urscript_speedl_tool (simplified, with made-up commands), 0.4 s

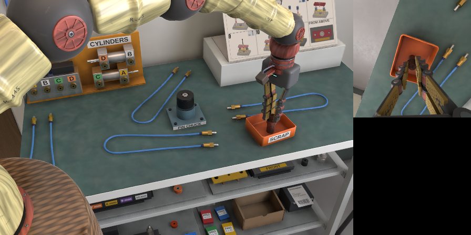R 263 727 881, 0 100 1, -69 0 72, 16. Camera 1651, -2 64 77, 100 3 0

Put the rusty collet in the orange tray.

speedl(in_tool([0.000, 0.000, 0.000, 0.00, 0.00, 0.00]), a=5)
rq_move(202)
